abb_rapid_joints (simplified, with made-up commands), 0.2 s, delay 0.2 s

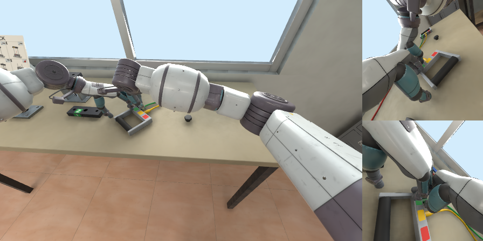R joints 109 11 -76 95 38 -89 65, 774 185 22, 3 -4 -100, 98 20 2, 0, tips 3 52 148, 29 68 154, 15 78 157. L joints 114 67 -83 102 116 -48 -46, 739 266 36, 10 -16 -98, -37 91 -19, 76, tips 22 -9 153, 29 -108 154, 6 -101 154. Torso joints 288. Base. Camera 253 -5 440, 71 -2 -70, -3 -100 0
T_ROB_R: MoveAbsJ [108.7,11.3,-76.3,95.3,37.9,-88.5,64.9], v10, fine, tool0;
T_ROB_R: g_MoveTo 0.3;
T_ROB_R: Set_thumb [3.2,52.2,148.4];
T_ROB_R: Set_index [29.0,68.1,154.3];
T_ROB_R: Set_middle [15.1,77.6,156.9];
T_ROB_L: MoveAbsJ [114.0,67.1,-82.9,101.9,116.0,-48.2,-46.5], v10, fine, tool0;
T_ROB_L: g_MoveTo 75.6;
T_ROB_L: Set_thumb [21.5,-8.7,153.3];
T_ROB_L: Set_index [29.4,-108.4,154.1];
T_ROB_L: Set_middle [6.0,-101.1,153.9];
Set_torso [287.8];
Set_base [0.0,0.0,0.0];

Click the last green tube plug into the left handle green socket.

T_ROB_R: MoveAbsJ [108.9,9.0,-76.5,94.4,37.9,-90.2,67.1], v80, fine, tool0;
T_ROB_R: g_MoveTo 0.0;
T_ROB_R: Set_thumb [27.5,96.3,124.7];
T_ROB_R: Set_index [28.8,34.9,136.1];
T_ROB_R: Set_middle [6.6,51.4,144.6];
T_ROB_L: MoveAbsJ [114.3,65.0,-84.8,100.5,113.1,-49.6,-43.9], v60, fine, tool0;
T_ROB_L: g_MoveTo 74.9;
T_ROB_L: Set_thumb [21.5,-12.7,153.3];
T_ROB_L: Set_index [29.4,-108.2,154.5];
T_ROB_L: Set_middle [5.3,-104.7,155.1];
Set_base [0.0,0.1,0.0];
